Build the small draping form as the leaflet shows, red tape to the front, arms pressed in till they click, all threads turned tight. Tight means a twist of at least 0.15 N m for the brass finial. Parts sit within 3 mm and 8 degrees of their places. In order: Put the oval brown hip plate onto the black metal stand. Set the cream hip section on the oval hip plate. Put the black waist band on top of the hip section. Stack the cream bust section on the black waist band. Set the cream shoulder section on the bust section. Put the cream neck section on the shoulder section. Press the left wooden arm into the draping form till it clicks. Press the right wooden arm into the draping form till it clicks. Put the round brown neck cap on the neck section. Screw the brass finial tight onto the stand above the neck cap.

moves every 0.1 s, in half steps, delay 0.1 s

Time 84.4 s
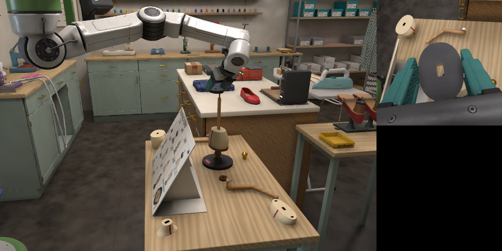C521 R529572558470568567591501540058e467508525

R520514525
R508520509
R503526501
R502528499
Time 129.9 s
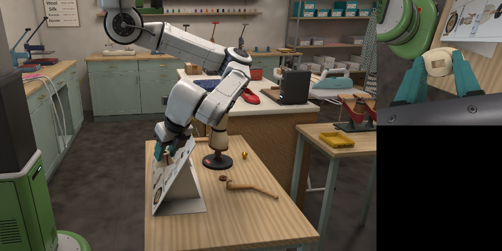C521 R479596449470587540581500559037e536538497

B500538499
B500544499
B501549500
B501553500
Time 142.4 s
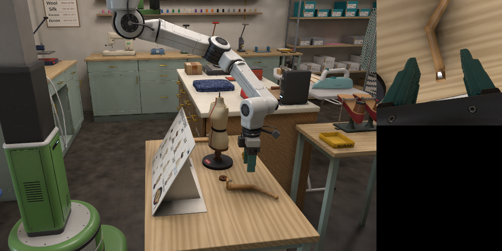C521 R556641500500600500503500400057e527536563

R506540517e490526499
R504520510500498500500e496512500
hold
hold
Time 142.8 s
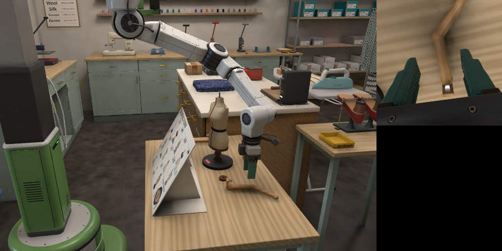C521 R557645502500600500505500400057e525540563

hold
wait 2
Re504490495
Re512476485
Re518464479
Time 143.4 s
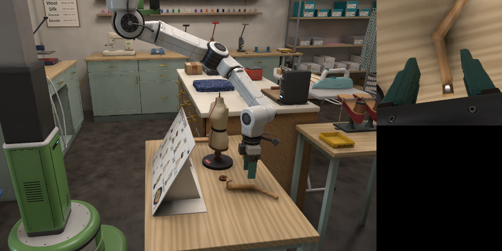C521 R557645502500600500505500400057e527537561

Re517464478
Re516462473
Re512468478
hold
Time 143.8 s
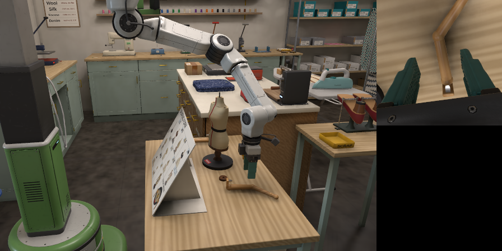C521 R557645502500600500505500400057e530530556

hold
hold
R489522497500500500491e492526503
R479546497500500500481e481554507
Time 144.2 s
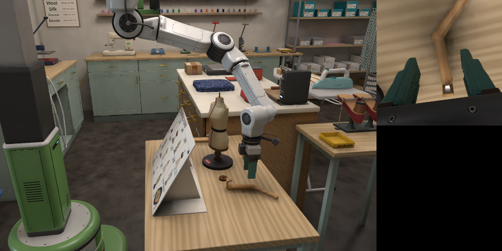C521 R556646502500600500505500400057e530532556

R473562498e474572507
R478562499e474564500
R485552498
R494536499
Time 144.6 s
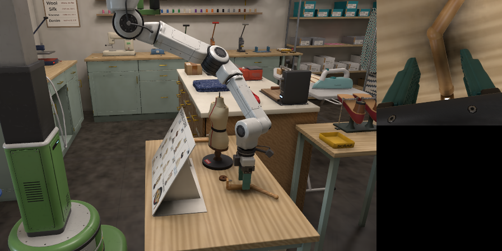C521 R552659501500600500505500400057e525545556

R500520500e489522497
R500506500
hold
R499498498500500500460
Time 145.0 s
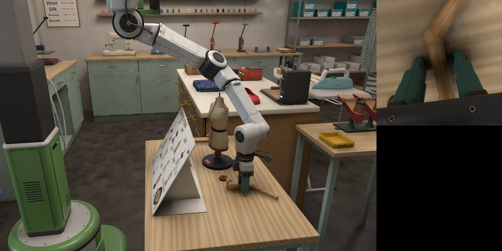C521 R552662501500600500505500400034e523548556

hold
hold
hold
hold
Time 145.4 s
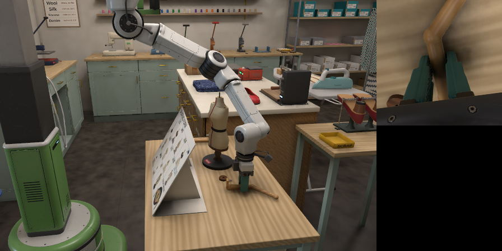C521 R552662501500600500505500400022e523548556

hold
R498476501500492500500
R497458499500480500500
R493466497500462500500
R488488496500446500500
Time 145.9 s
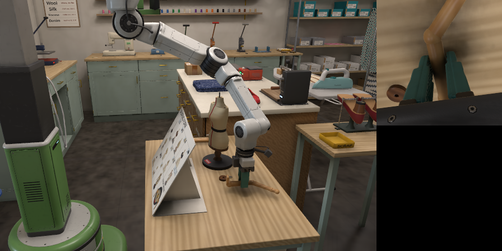C521 R551656501500600500525500403022e525544558

R488498496500438500500e499498503
R488500496500438500500
R488502496500438500500
R486502497500438500500e498504501
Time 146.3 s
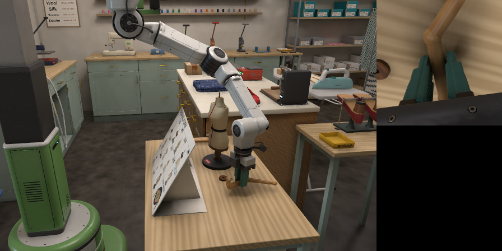C521 R548656500500600500566500425022e524544559

R488500496500442500500
R491500496500450500500
R492502498500462500500
R496500498500474500500e500500500
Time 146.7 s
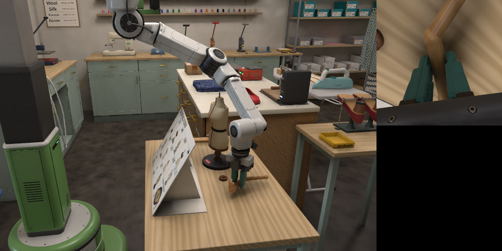C521 R546656500500600500587500451022e524545559

R499500498500486500500
hold
hold
hold
R500510500
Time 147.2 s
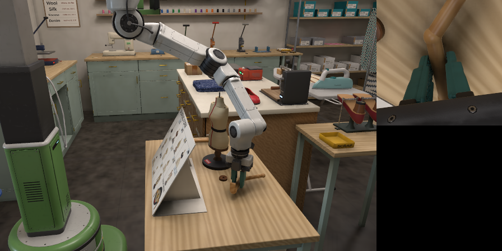C521 R546657499500600500589500454022e524545559

R498520501
R498524501
R500522500
hold
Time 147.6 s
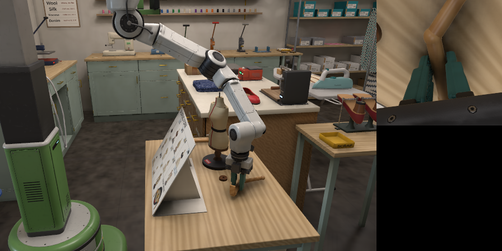C521 R546661500500600500589500454022e522549558

R500504500500500500515
hold
hold
hold
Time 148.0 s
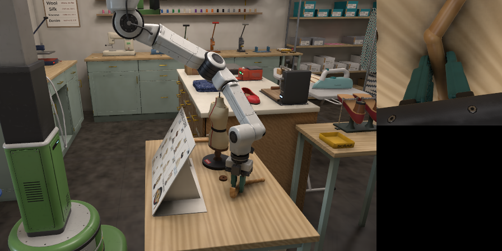C521 R546662500500600500589500454031e522549557

hold
hold
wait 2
R499472498500498500500
R501446497498494501503e516460518
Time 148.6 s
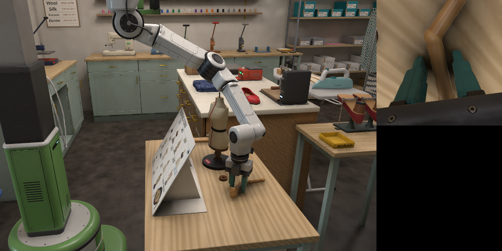C521 R546660499500600500589500455037e523548558

R507436489496476500500
R511444476495456503506
R514458470495444503500
R516472469494438501504e504496495
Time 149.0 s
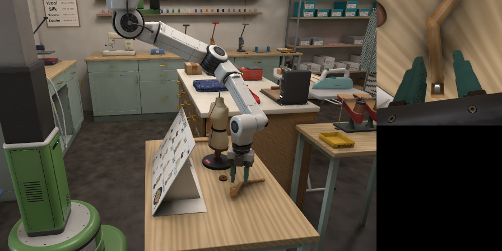C521 R548649496499600497597500475043e525542561

R518480468493436500500e503498493
R519480467492436498503e501498494
R519480467492436498500e500498493
R518482468492438498503e502498492
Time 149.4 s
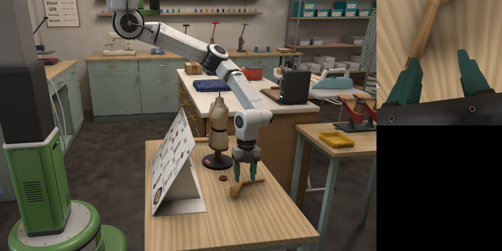C521 R552644489502600492598500522050e525542559

R519482470492438498500e504496488
R517482471492436495500
R513482471494436494500
R507486474494436494504
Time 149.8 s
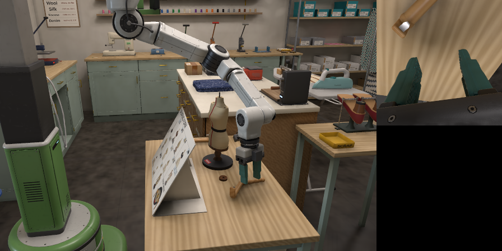C521 R555641483509599489577500564053e526541556

R501490478494436494500e504498483
R493494481496436493500e503498482
R486498485497436492500e501504478
R480500487497436492500e498510478
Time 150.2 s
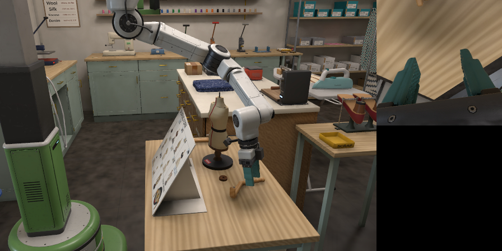C521 R555639478520598493534500594057e527541552

R473504491499436494500e495516480
R468506494499436494500e492522476
R464508494500436493500e492522472
R464508494502436492500e491524466
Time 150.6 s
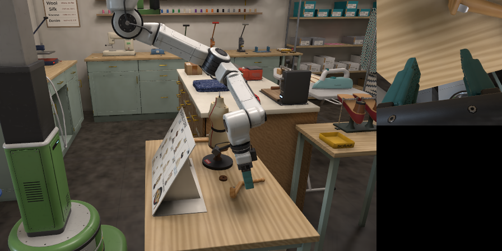C521 R548640476526596503487500599057e525545547

R462508493502436492500e487528464
R462506495502436492500e486528462
R460506497505436492500e485528460
R462508495506436494500e482528459
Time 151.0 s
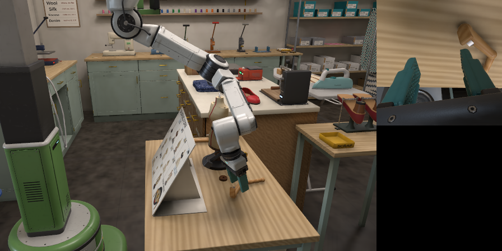C521 R541642475527595516448500586057e522551540

R465508496504442495500e481526462
R467506497504448495500e483522468
R476504499505462497500e487516475
R483502499503474498500e491510482
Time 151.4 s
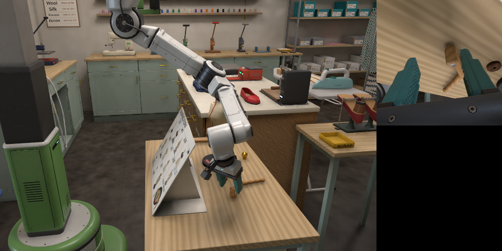C521 R533643474520593531417500556057e519556533

R492500498502486499500
hold
R500500500
hold
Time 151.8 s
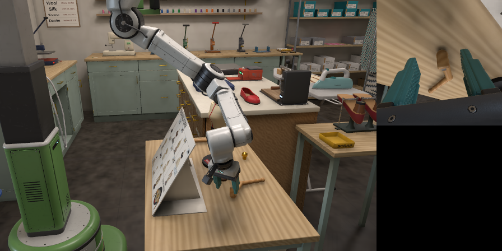C521 R532643474519593533414500550057e518556531

R501500502502500499496
R503506505510500494500
R505512511522502486489
R509516518535502481500
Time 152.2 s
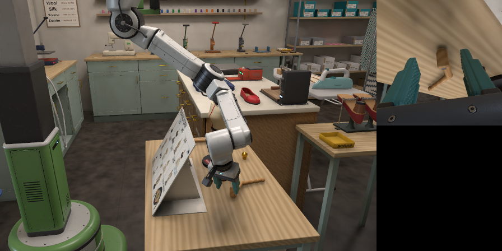C521 R533645476525587543414500551048e517556527

R511518521544500475487
R511518521544500473500
R510518520541502475497
R513522520532502480500
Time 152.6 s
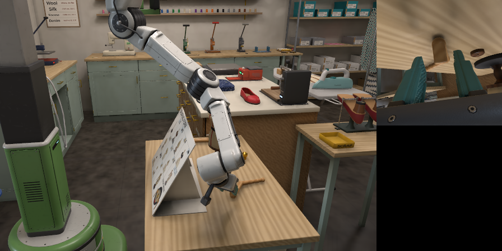C521 R536650481539564566414500551037e508559508

R511528521520500487500
R512524519510500494500
R508520514503500498464
R505512508
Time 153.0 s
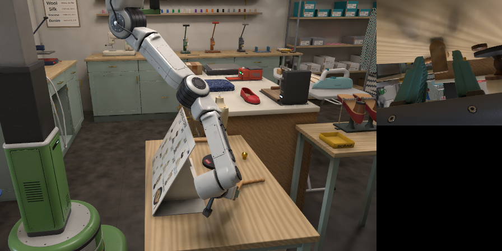C521 R538654484542557571414500551028e501563501

hold
hold
hold
hold
R500478500
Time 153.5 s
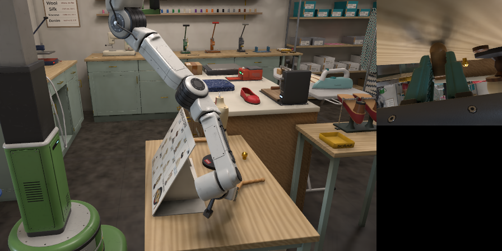C521 R538654484542557571414500551021e501563501

R499452498e542472530
R500426500e557460538
R499410503e556454541
R501400502e552452538
